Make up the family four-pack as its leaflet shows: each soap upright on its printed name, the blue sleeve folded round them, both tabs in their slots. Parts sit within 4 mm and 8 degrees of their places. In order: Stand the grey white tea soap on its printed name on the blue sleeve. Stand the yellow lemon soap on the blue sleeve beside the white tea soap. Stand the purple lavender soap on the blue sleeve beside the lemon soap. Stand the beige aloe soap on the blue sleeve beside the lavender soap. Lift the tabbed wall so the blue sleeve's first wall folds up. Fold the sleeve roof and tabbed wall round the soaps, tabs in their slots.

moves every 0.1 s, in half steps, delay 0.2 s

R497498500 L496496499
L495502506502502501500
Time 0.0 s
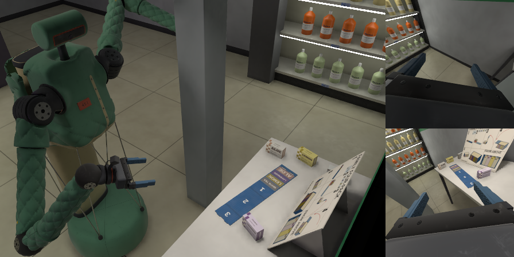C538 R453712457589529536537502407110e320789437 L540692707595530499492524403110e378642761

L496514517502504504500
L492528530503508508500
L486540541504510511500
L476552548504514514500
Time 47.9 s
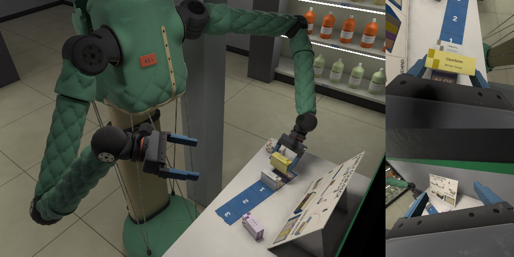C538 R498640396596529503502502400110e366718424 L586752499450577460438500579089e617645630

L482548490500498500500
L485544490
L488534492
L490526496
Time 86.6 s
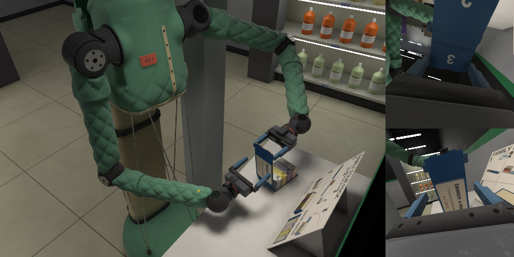C538 R557728476577479561562500421110e400751495 L561712480422514439562500421091e607669635

hold
R496498499
R494498498
hold
R496496499
hold
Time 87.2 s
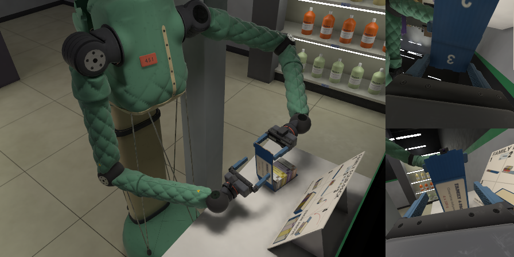C538 R557728476577479561562500421110e400751495 L561712480422514439562500421091e608669635

hold
R509492511503500497500
R523488520504500495500
R526488522502500494500e538500520
R521492518502500494500
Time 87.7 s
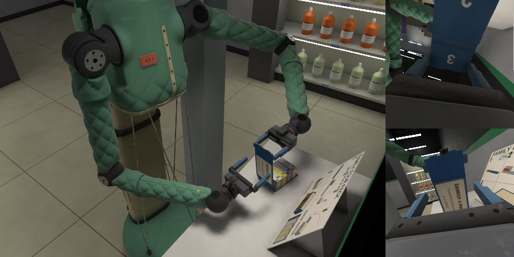C538 R558727477576477560562500422110e402751497 L561712480422514439562500421091e607669635

R515492516
R509494511 L497498500501500498500
R503494505
hold
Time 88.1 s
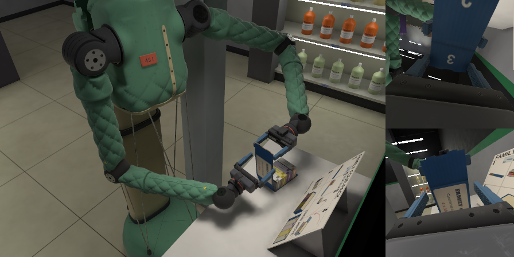C538 R563725481576474560562500422110e406751500 L562712480422513439562500421091e608669634

hold
R497498500500500500469
hold
hold
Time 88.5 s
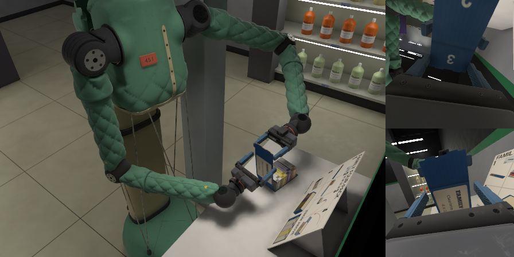C538 R564725482576474560562500421110e407751500 L561712480422514439562500421091e608669634

hold
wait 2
L497498500500500500519
hold
hold
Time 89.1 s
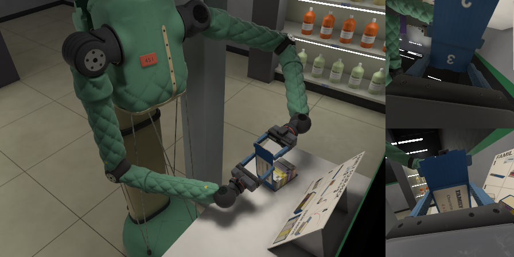C538 R564725482576474560562500421090e407751500 L562712480422514439562500421091e608669634

hold
R499498502499500502500 L500498506500500497500
R500496503497500503500 L512496513501498496500e491508513
R506496508493500508500 L529494525501498493497e489500525
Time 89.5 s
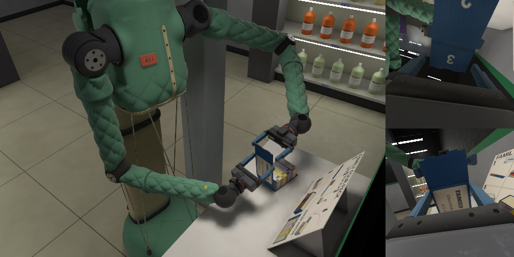C538 R564725482576474560562500421090e407751500 L562712480422514439562500421110e608669635

R514494515488500514500 L542492537501498490500e495478533
R521494518484500521500 L554484542501496487500e502456534
R524496521482500524500 L555480543502494486476
R527498524480498525500 L554476539502494483460
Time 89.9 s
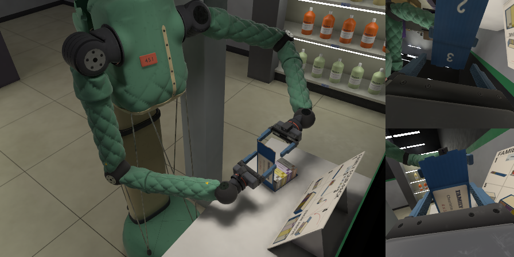C538 R567725484578486561562500421090e407751495 L571711487425520437563496423107e606664642

R529498525479498527500 L549474535503496481474
R529502528478498528500e538490448 L547474531504496480469
R530504529478500528500 L542476528504494480500
R532506528477500530500 L536480526504494480474
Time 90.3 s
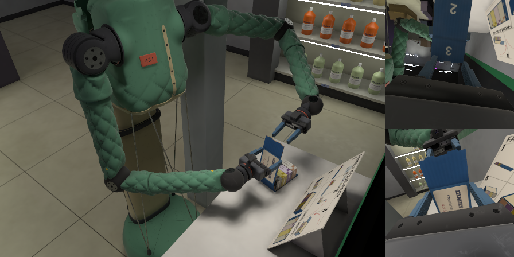C538 R574725490578510562562500421090e411749483 L582706495431531435565489425038e607652650

R532510528477500530500 L530486526504496480500
R532514528475500531500 L527498526504496480486
R530516526475500531500e572482475 L522512524504496480500
R529518525475498531500e575480481 L516522524506496481500
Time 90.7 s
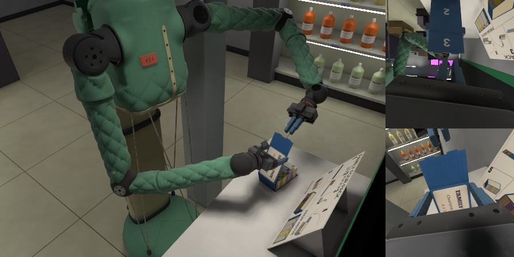C538 R581727495573537557561500421090e421747475 L590704500438542434566482427000e606642656

R527522526475498531500 L513532525507496480500
R526524525475500531500 L512542526507498480500
R523526523475500531500 L509550526507498482500
R521526521477500530500 L509554526506498484500
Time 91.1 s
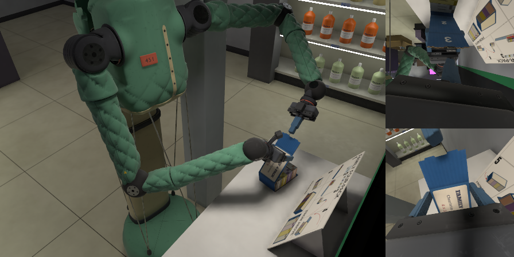C538 R588733501562562548562500421090e435743472 L594711505447553434565475428000e605638659

R518528519475498531500e579470492 L510556525506498484500
R515528516477498530500 L512558523507498485500
R512528513478500528500 L516558522508498488500
R509528511479500527500 L520556523506498490500
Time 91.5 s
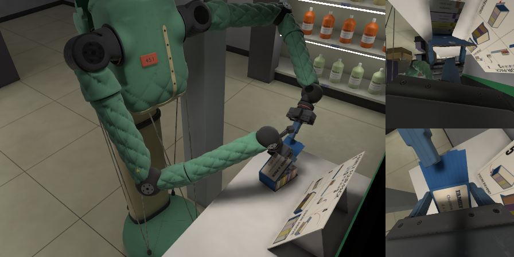C538 R592738504548579538562500421090e446739470 L596722510453561436563472427000e604638660

R508526509479500524500 L523554523505500491500e504516490
R505524507482500521500e559462472 L523552520502500494500
R506522505484500521500e559452453 L525552520
R502518501487500518500e554452454 L521548518
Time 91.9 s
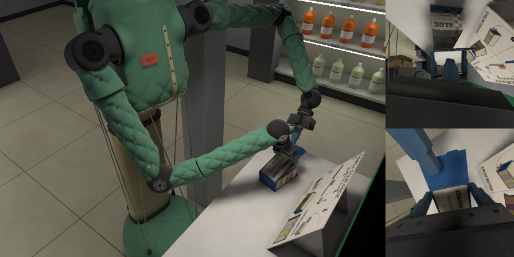C538 R595746507531592524562500421090e460732467 L602736515458566438561470427000e604640659

R500512503489498512500e542464470 L514538512
R499508502492498509500e536470481 L506532508
R500506503493500508500e534472485 L502532504
R500504503495500506500e533472486 L500534503
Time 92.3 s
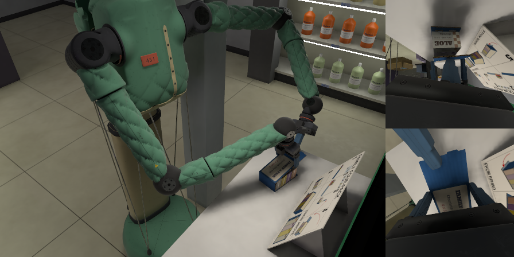C538 R596750507521596517562500422090e467724458 L606745518458566438561470427000e604644658

R500504503495500506500e533472486 L499536502
R499504502495500506500e532472488 L497538500
R499504502495500506500e532472488 L496542499
R499502502495500506500e529474488 L493542499
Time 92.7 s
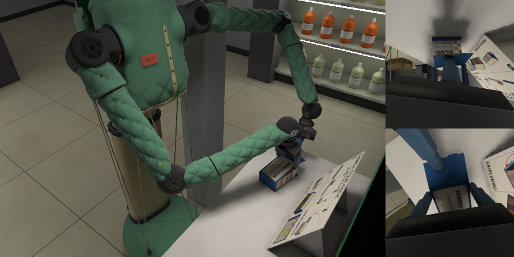C538 R597752508517598513562500421090e470721455 L606752518458566438561470427000e604647657

R499502502496500505500e529474488 L494544500
R497500500496500505500e525478493 L491542498
R497500500497500503500 L487534494
R497498500497500503500 L485522493
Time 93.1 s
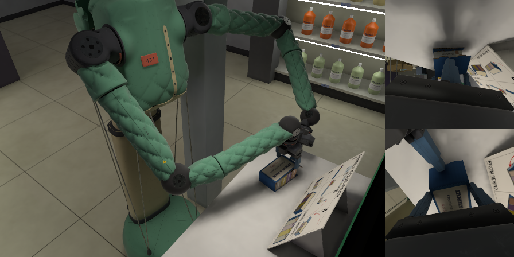C538 R597754508512599510562500421090e475716452 L606761518458566438561470427000e604653654

R499498502 L481510489
R499496502499500502500 L481502489
R497496500 L482498487
R497498500 L487496491
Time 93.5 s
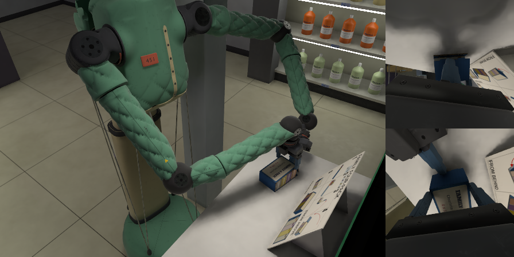C538 R597754508510599508562500422090e476715451 L603766516458566438561470427000e603658652

L491496495
hold
hold
hold
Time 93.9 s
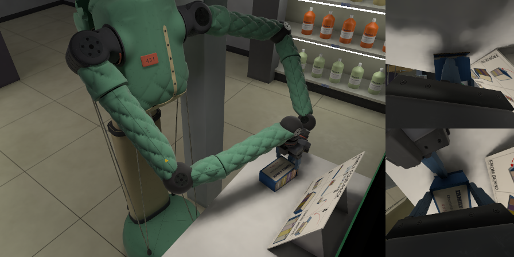C538 R597754508510599508562500422090e476714451 L602766514458566438561470427000e603659651

hold
R500500503497500503500 L494500498
R502502504495500506500 L494504498
R500504503495500506500e527482508 L494506498
R499502502496500505500e525478498 L496506499
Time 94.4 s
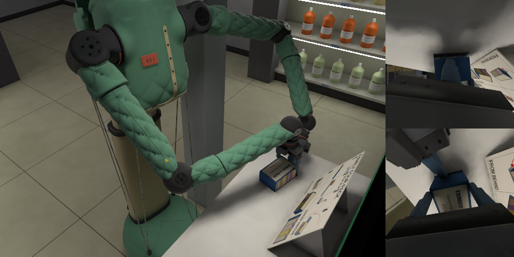C538 R597755508509599507562500422090e478714452 L601767514458566438561470427000e603659651

R497500500e522476493
Re521478494
hold
hold
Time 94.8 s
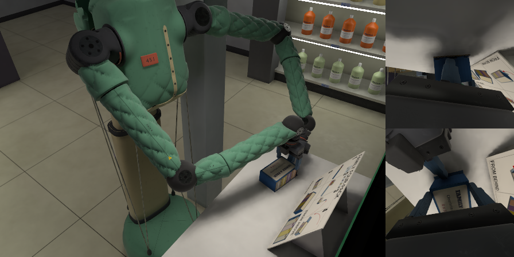C538 R598756508506600505562500422090e480710450 L601768514458566438561470427000e603660651

hold
L493496496
L491494495
L490494494
L488496495
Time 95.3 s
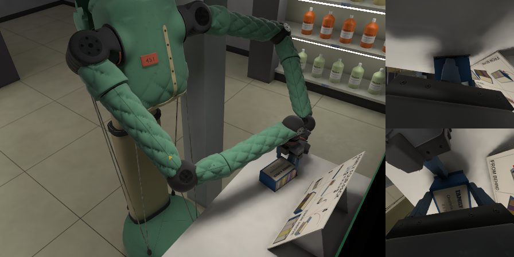C538 R598756508506600505562500422090e480710449 L601768514458567438561470427000e603660651

L488498495
L490498494
hold
L493496496
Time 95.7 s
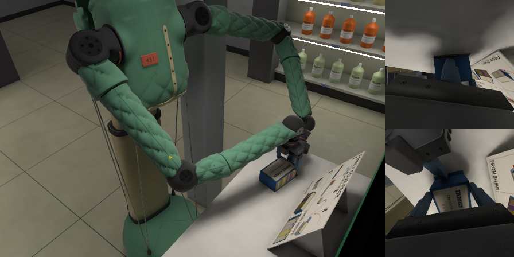C538 R597756508506600504562500422090e481710450 L601768514458567438561470427000e603660651

L490496496
hold
hold
R502498501 L493498496
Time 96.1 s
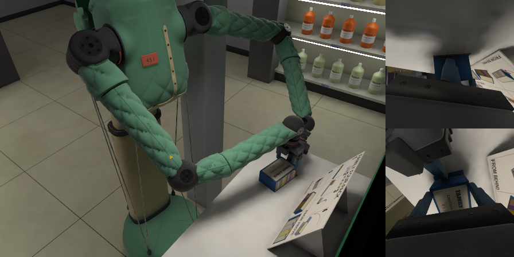C538 R597756508505600504562500422090e481710449 L600768514458567438561470427000e603660651

R502500501 L494500498
R500502503 L496500499
hold
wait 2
L502496504
